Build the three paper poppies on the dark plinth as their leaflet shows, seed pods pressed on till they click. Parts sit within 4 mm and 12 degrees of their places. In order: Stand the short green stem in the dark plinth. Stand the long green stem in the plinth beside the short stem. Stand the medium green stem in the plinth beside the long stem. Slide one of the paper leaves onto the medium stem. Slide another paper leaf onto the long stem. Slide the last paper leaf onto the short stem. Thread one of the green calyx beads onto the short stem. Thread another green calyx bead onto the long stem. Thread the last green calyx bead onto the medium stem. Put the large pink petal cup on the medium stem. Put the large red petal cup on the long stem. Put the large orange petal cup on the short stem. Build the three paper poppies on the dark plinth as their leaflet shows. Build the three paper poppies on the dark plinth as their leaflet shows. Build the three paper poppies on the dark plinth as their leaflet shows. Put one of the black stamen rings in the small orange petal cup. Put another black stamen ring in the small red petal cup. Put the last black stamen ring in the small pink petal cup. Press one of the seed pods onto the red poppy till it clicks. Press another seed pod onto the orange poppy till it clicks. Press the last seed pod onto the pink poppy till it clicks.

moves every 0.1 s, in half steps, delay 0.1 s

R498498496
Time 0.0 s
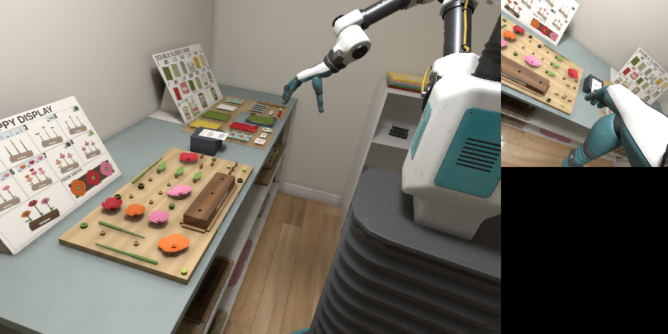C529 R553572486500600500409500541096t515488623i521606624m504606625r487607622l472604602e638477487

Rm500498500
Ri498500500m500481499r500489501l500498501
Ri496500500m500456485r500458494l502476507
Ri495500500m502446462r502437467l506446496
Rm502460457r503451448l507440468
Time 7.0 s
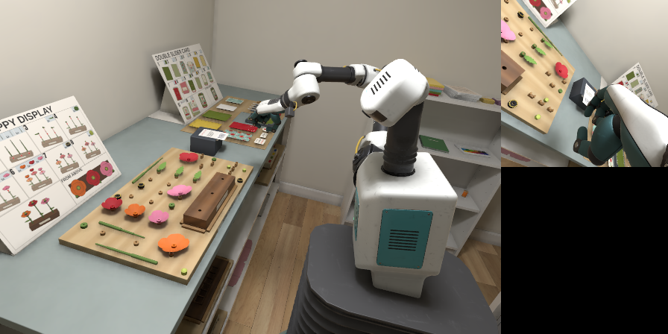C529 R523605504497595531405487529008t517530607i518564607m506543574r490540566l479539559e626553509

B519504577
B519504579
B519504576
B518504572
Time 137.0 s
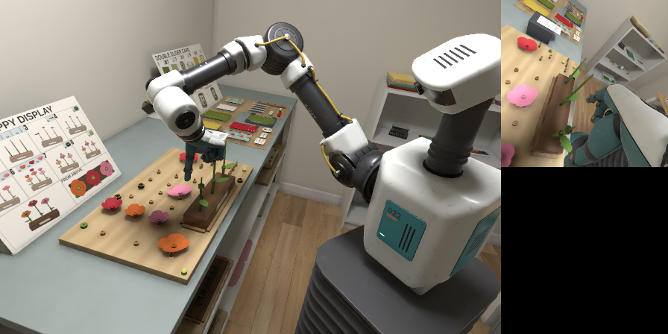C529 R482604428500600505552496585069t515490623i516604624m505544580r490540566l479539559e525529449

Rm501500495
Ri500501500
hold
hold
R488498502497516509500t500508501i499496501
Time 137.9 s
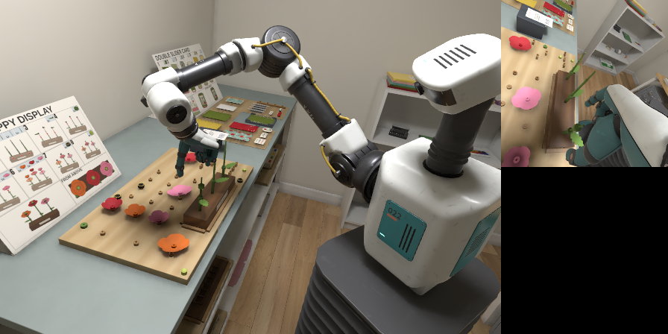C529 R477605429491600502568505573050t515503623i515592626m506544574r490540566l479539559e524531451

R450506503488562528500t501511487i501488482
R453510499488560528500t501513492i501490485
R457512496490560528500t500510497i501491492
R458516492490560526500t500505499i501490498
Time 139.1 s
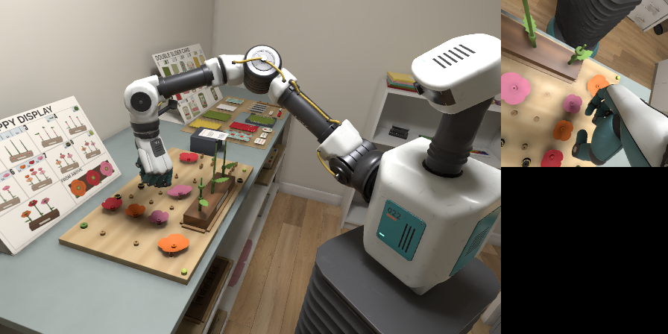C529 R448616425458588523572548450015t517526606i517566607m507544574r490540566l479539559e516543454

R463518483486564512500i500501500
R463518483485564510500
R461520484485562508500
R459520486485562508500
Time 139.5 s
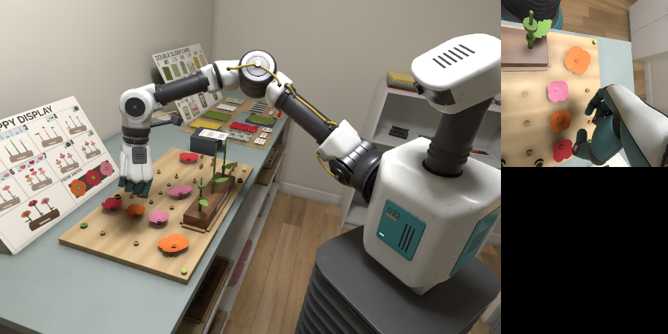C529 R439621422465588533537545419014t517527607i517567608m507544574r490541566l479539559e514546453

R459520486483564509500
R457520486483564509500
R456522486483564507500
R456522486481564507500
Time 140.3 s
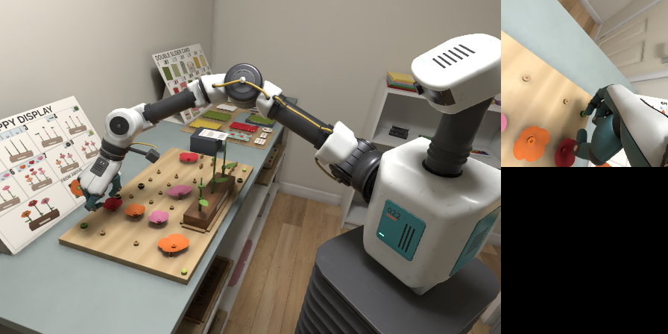C529 R421632417490595531450522416014t517527607i517567608m507544574r490541566l479539559e506553446

R458526492477562505500
R462528491476562504500
R467528493474560504500
R473526496476554504500
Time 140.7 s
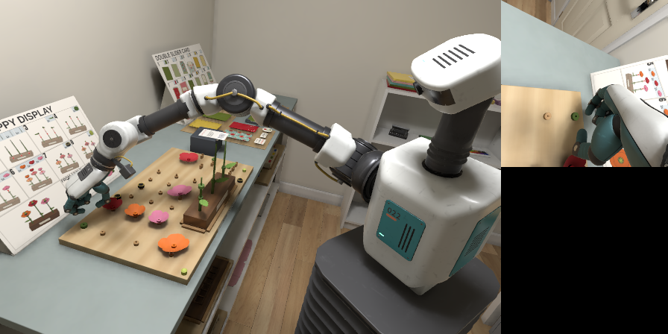C529 R411638415499599517418509444014t517527607i517567608m507544574r490541566l479539559e503559441

R482522499478546503500
R491520497484530502500
R498520498492518501500
R502512500
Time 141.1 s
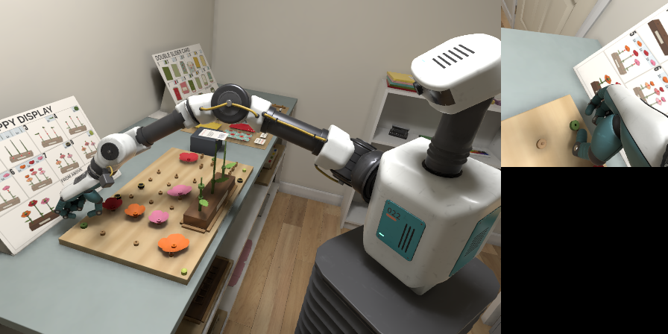C529 R406644414501600501404501473014t517527607i517567608m507544574r490541566l479539559e501563438

hold
hold
hold
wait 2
R506492497498500500500
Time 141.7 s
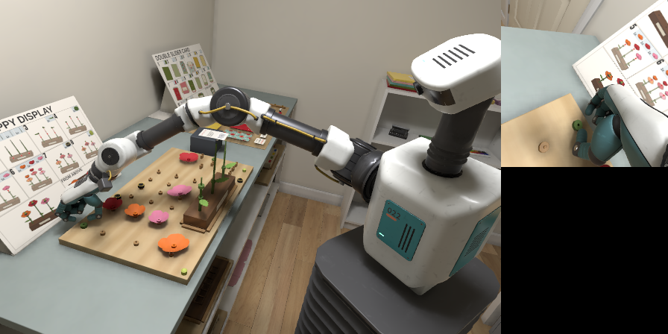C529 R406646414500600501403500476014t517527607i517567608m507544574r490541566l479539559e500564438

hold
hold
hold
R504512499
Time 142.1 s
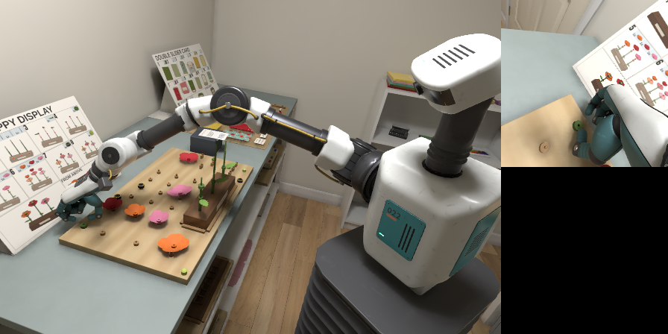C529 R406646413500600500403500476014t517527607i517567608m507544574r490541566l479539559e500564438

R506526499
R506528497
R504516497
R504504499
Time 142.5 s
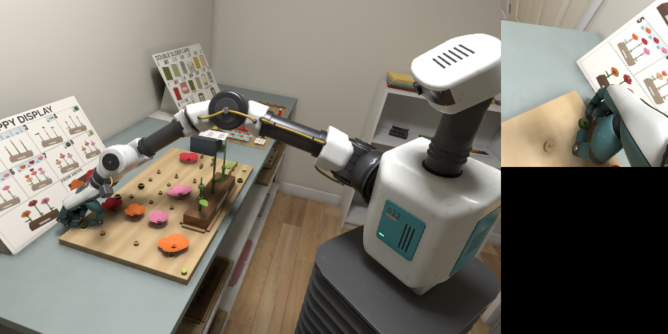C529 R406651413501600500403500476014t517527607i517567608m507544574r490541566l479539559e500566437

hold
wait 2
R504498499t500505500i500496501
hold
Rt501504500i501495501
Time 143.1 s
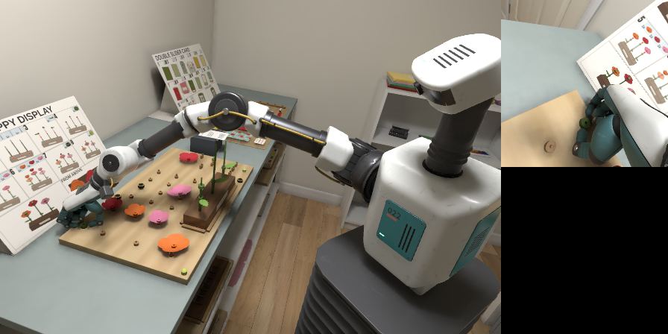C529 R406652413500600500403500476013t517528607i517566607m507544574r490541566l479539559e499567437

R506498499i501495500
Rt500501500
Rt500498499i500499499
Rt500500498i500498499m500500498r500500498l500500498
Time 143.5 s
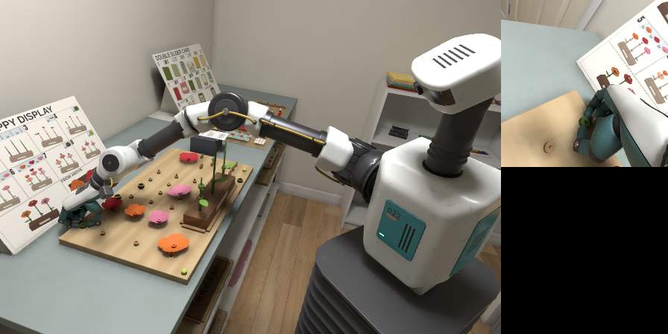C529 R406652413500600499403500476007t518531607i518562608m507544574r490541566l479539559e499567437

Rm500500497r500500497
Rt500503499i500498500m500500497l500500497
Rm500500497r500500497
Ri500498500m500500497r500500497l501501498
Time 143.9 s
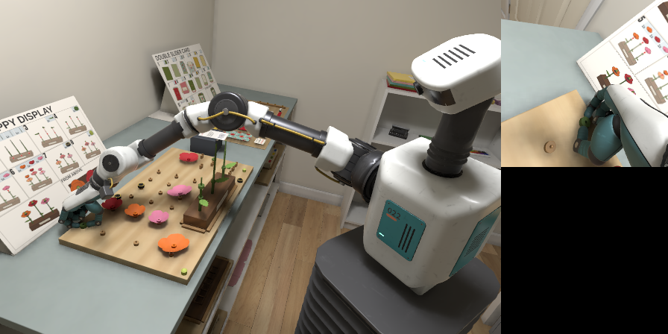C529 R406652413500600500403500476007t517531605i518561607m507544571r490541563l479539557e499567437

R504496499i500497500m500500497r500500497l500501498
Rm500500497r500501498l500501498
R504496499
hold
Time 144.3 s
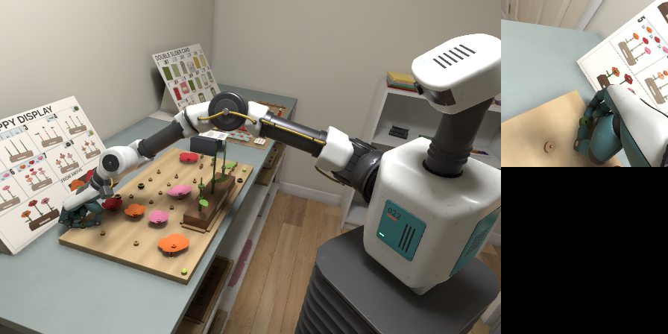C529 R406652413500600500403500476006t517532606i518561608m507544567r490541560l479540554e499567437

hold
R506472499
R508450497502496500500
R516430487502484500500
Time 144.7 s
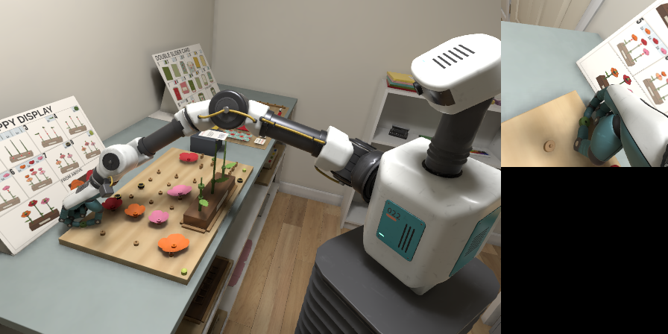C529 R407649413500600500403500475006t517532606i518561608m507544566r490541560l479540554e500566438

R533426477502470500500
R551418464500458498500t500501500i501496498r499500499
R566414454499452496500
R573412447497450496500
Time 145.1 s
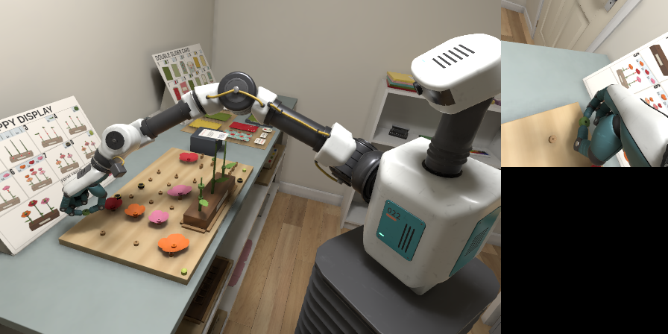C529 R414634408501600501411501454006t517532606i518561608m507544566r490541559l479540554e504557443

R577414444497450496500
R579418444498452498500
R581418444496452499500
R581420448496454499500
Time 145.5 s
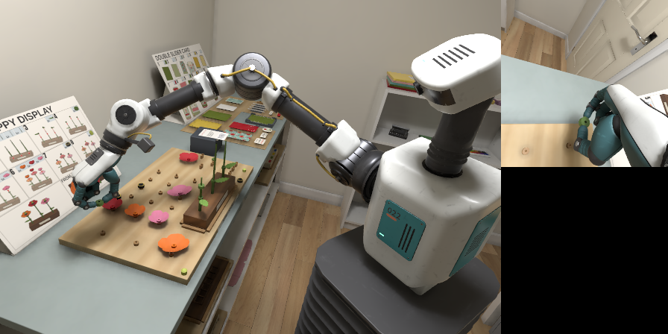C529 R429617396501600500433501426006t517532606i518561608m507544566r490541559l478541554e511547448

R583420447498454498500
R585420447498454500500
R585420447498454500500
R578426452496458501500
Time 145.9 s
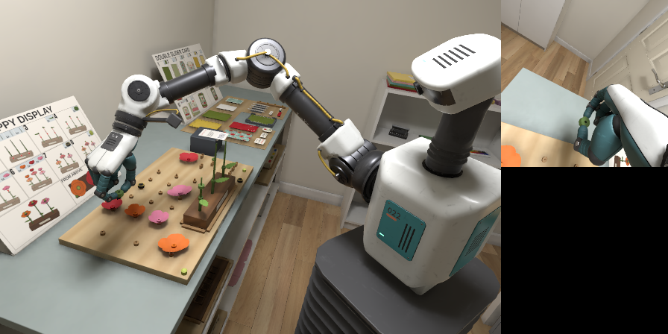C529 R446601386501600499460500408006t517532606i518561608m507544566r490541559l478541554e517538450

R571436459496464501500
R556450469498472500500
R541462478498480500500
R522478487
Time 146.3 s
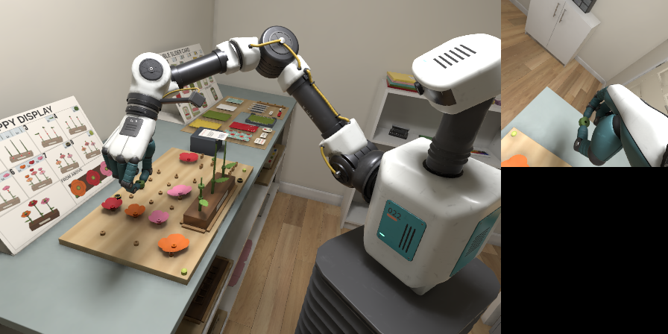C529 R459590378500600498483498401006t517532606i518561608m507544566r490541559l478541554e523531449

hold
hold
hold
hold
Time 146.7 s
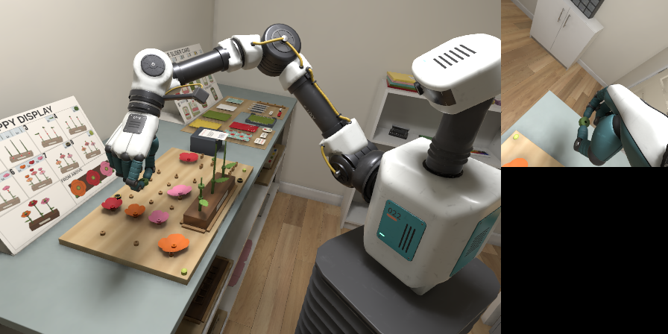C529 R460588377500600498486498401006t517532606i518561608m507544566r490541559l478541554e524529448

hold
R504498499
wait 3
R502504498
R500520498502498500500e491524497
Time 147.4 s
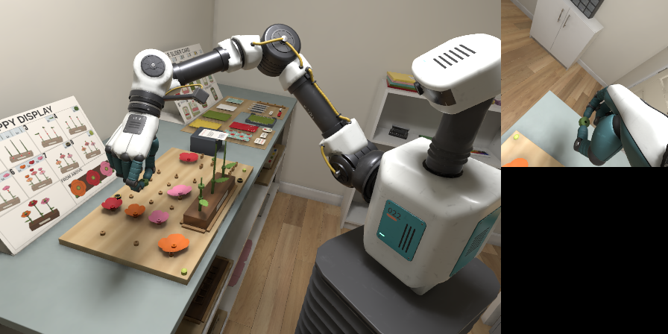C529 R460588377501600498486498401006t517532606i518561608m507544566r490541559l478541554e524529449

R500538498e490544499
R500550498e491558505
R502542500e494556511
R506530501e498552512
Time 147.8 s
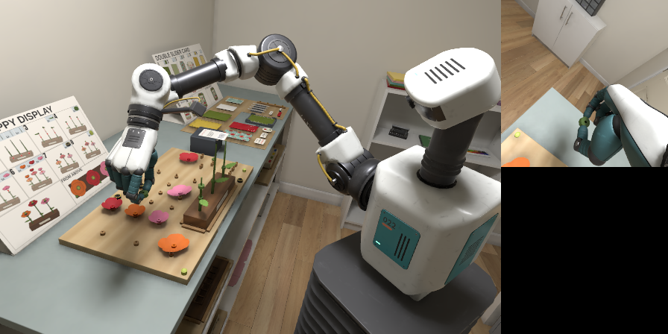C529 R460596377501600499486499401006t517532606i518561608m507544566r490541559l478541554e522537448

R508510501e501534510
R508494501e501514506
Re501500504
R504496499500500500500
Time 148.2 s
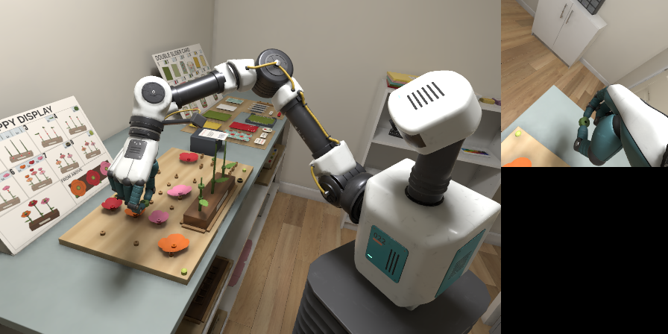C529 R460600377501600498486498401006t517532606i518561608m507544566r490541559l478541554e523544450

hold
hold
B499499500
B495495498
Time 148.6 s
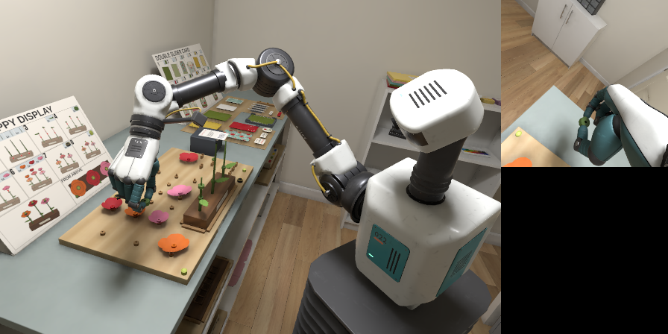C529 R460600377501600498486498401006t517532606i518561608m507544566r490541559l478541554e522543450

B490489495
B484483493
B479479491
B474474489
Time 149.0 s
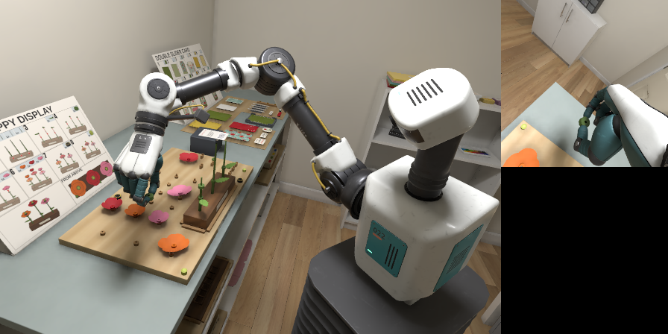C529 R461600384501600498485498401006t517532606i518561608m507544566r490541559l478541554e525544457

B471471487
B469468486
B467466485
B466466485
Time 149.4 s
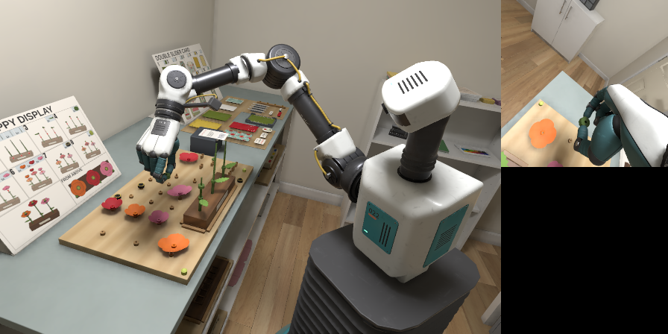C529 R465600407501600498481498402006t517532606i518561608m507544566r490541559l478541554e531543477

B466466485
B467467486
B469469487
B472472488
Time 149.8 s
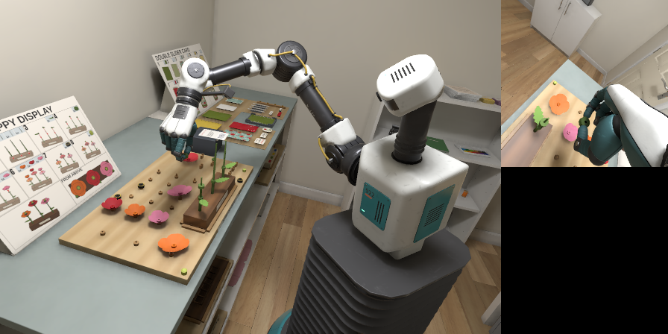C529 R471600433501600498477498403006t517532606i518561608m507544566r490541559l478541554e540543500

B476475489
B480479491
B485485494
B491491496
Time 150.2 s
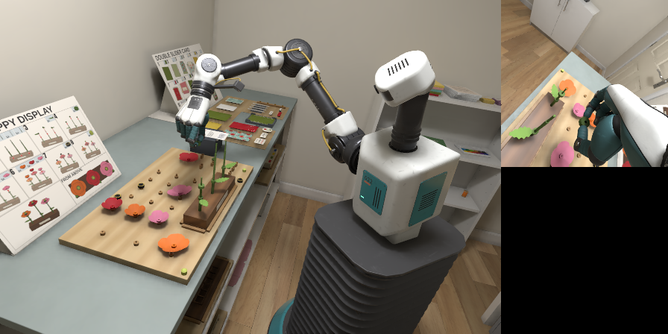C529 R476600453500600498474498403006t517532606i518561608m507544566r490541559l478541554e547543517

B496496498
hold
hold
hold
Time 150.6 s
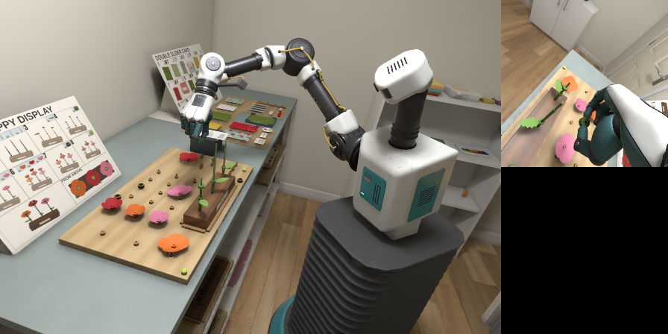C529 R478600457500600498473498404006t517532606i518561608m507544566r490541559l478541554e549543520

hold
hold
hold
hold
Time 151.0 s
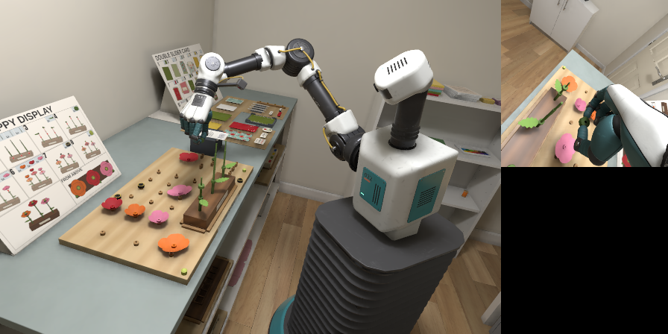C529 R477600457500600498473498404006t517532606i518561608m507544566r490541559l478541554e549543521

R517482493501492502500
R534466486501482502500
R546456479502472501500
R549460476502470499500
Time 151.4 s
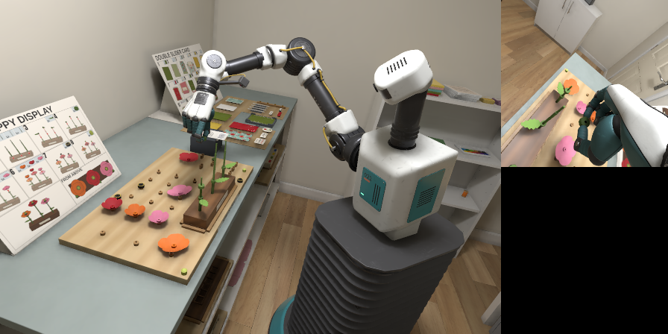C529 R480597456500600498479498402006t517532606i518561608m507544566r490541559l478541554e550542521

R538476479502474499500
R523492487502482499500
hold
hold
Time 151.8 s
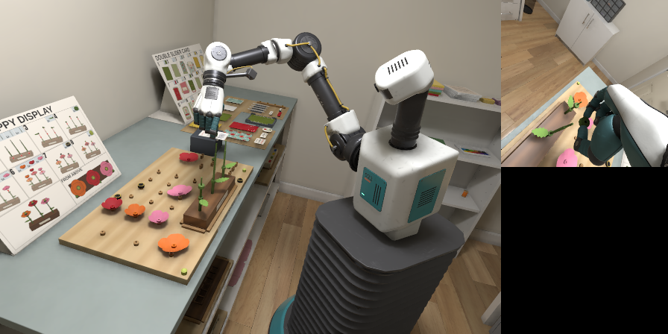C529 R488592452500600500497500400006t517532606i518561608m507544566r490541559l478541554e552538517

hold
R503496497
R503498497
R510510499496500501500
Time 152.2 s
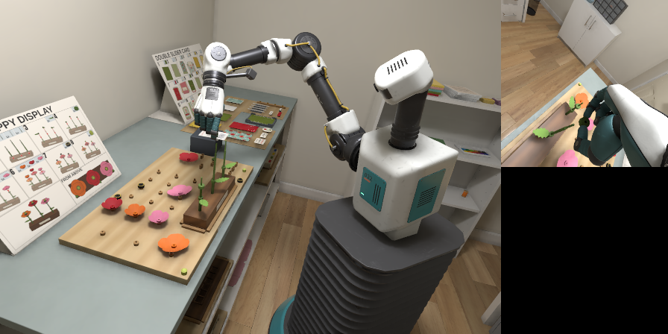C529 R488593452500600500498500400006t517532606i518561608m507544566r490541559l478541554e552538517

R513522503493500504500
R511522503
R506514500
R503508497
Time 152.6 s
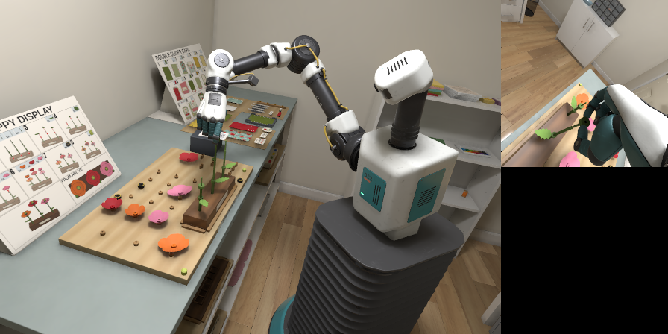C529 R489597452498600497498497400006t517532606i518561608m507544566r490541559l478541554e553540521

R503506497
R504504499
R502504499
hold
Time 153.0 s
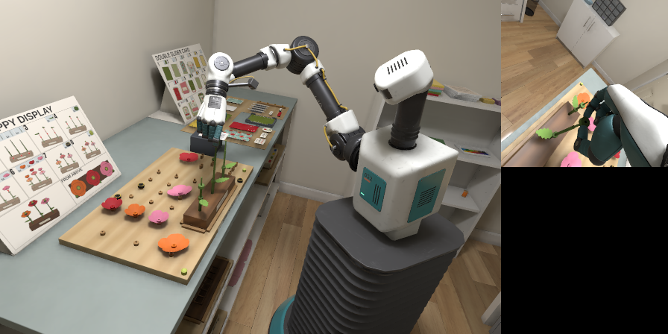C529 R489599452498600497498497400006t517532606i518561608m507544566r490541559l478541554e552541522

hold
hold
R504510499
R504524499
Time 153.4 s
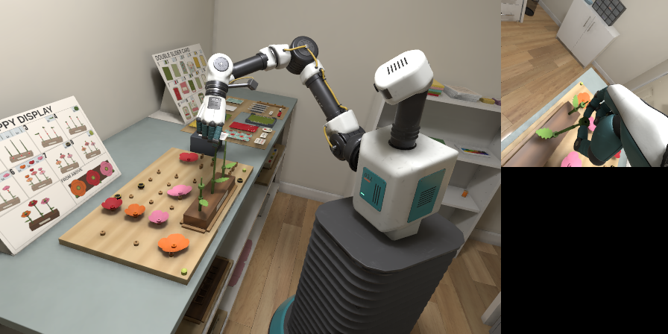C529 R489599452498600497498497400006t517532606i518561608m507544566r490541559l478541554e552541521

R502532499
R502528499
R503516497
hold
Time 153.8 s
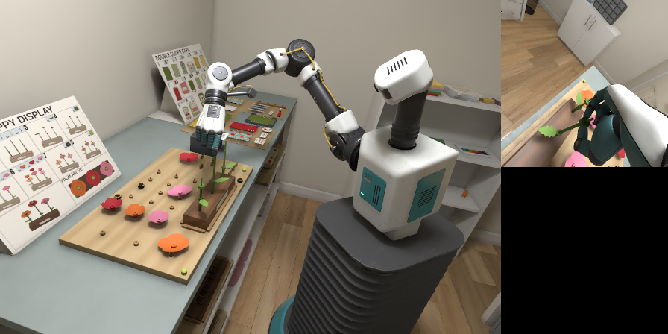C529 R489606452498600497498497400006t517532606i518561608m507544566r490541559l478541554e550544523

hold
hold
Ri500497499
Rt500501500i500499500
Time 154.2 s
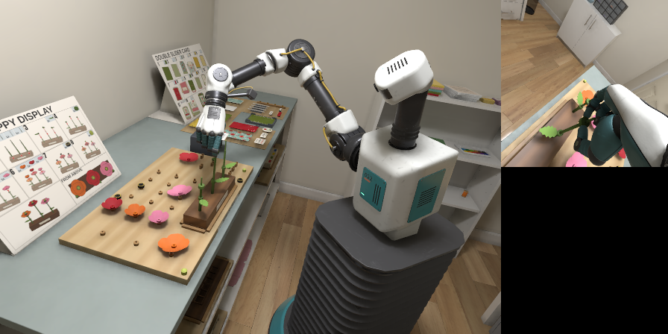C529 R489606452498600497498497400006t517532606i518561608m507544566r490541559l478541554e550544523

Rt500499500i500501500
Rt500496501i500503500
Rt500495500i500504499
hold
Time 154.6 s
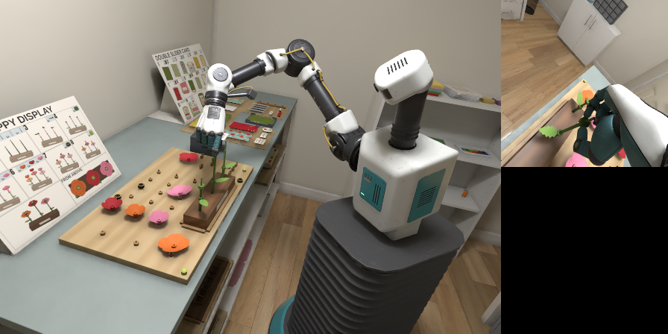C529 R489606452498600497498497400009t517529607i518563608m507544566r490541559l478541554e550544523

Rt500499499i500503500m500500503r500500502l500500502
Rm500499505r501498503l501498503
Rm500500506r501498504
Ri499500500m500500504r500499503l501499503
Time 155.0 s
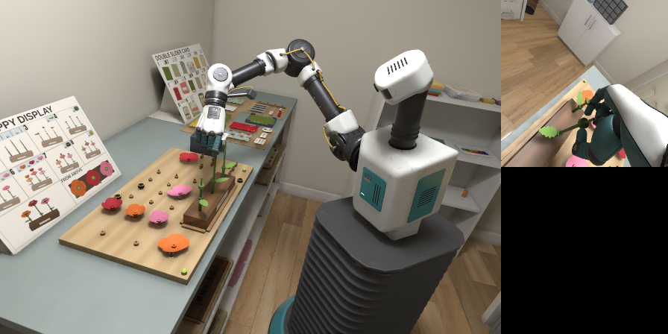C529 R489606452498600497498497400013t517527606i518566608m507543570r490540562l479539556e550544523

Rm500500503
R502492499r500500502
R502482499r500500502l500500501
R504456499l500500501
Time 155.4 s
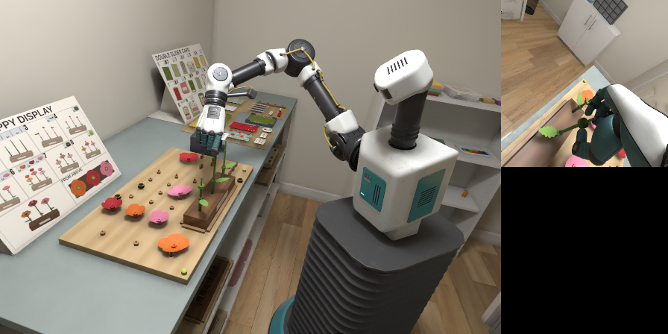C529 R489606452498600497498497400013t517527606i517567608m507543574r490539565l479539558e550544523

R506434500r500501501
R504424501
R504428499
R504452499
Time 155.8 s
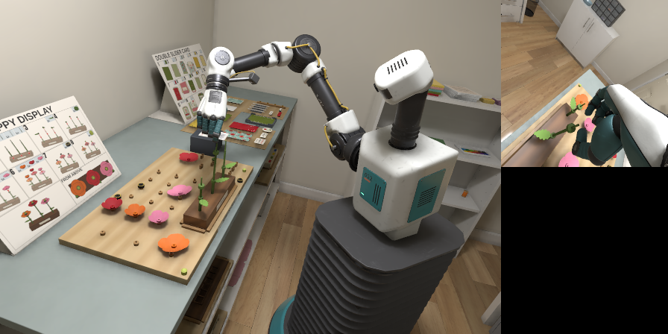C529 R489593452498600497498497400013t517527606i517567608m507543574r490540566l479539559e553540521

hold
hold
R502498499
hold
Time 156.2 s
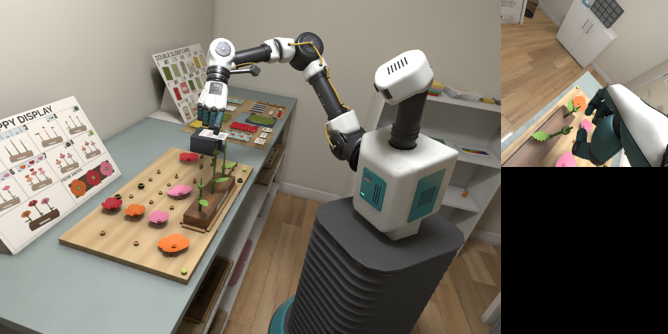C529 R489589452498600497498497400013t517527606i517567608m507543574r490540566l479539559e554538519

hold
R502500520504486507500t500499500i500501500
R502504545508470514500
R501508570512456520500
R502510582515446525500
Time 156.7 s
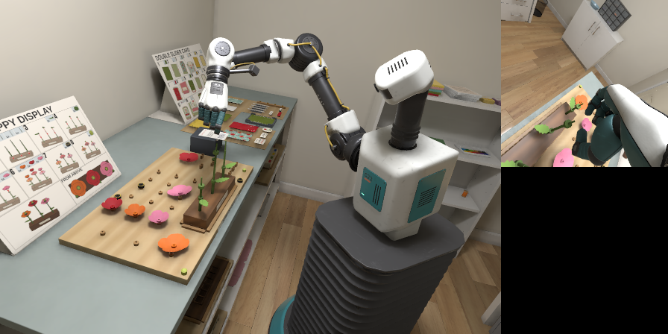C529 R489590457494600499508500400014t517526606i517567608m507543574r490540566l479539559e554539521

R502514587516442527500
R499518585518442526500
R496528582518442526500
R492536575520442526500
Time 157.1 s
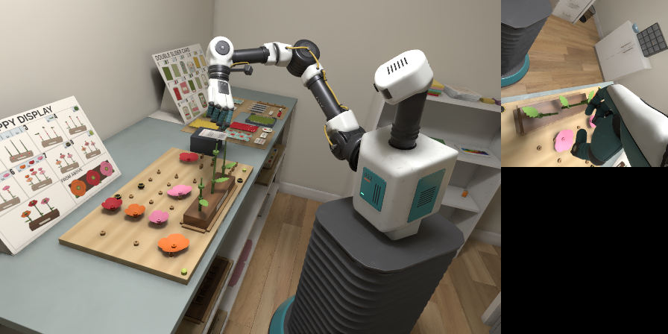C529 R488594475475597503545515412014t517526606i517567608m507543574r490540566l479539559e555545529

R487552564521440521500
R484568554521440517500
R484582548522438511500
R485584550519438503500
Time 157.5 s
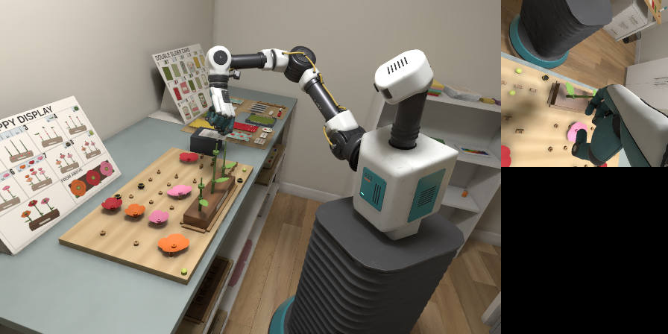C529 R484605489459591501573534441014t517526606i517567608m507543574r490540566l479539559e553551533

R490582559519438493500
R496576568518438484500
R503568576516440477500
R508562579517442472500
